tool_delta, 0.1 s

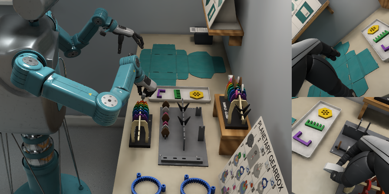R -11 907 1433, -25 88 41, 95 30 -8, 3, tips 15 34 124, 16 60 124, 7 45 63. L -79 826 1733, 20 98 2, -97 21 -11, 96, tips 15 12 123, 21 -106 124, 4 -106 125. Base. Camera 1013, 0 54 84, 100 0 0

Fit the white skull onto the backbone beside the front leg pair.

R500498501482494495497t501509497i501491497m500500500 L500500500
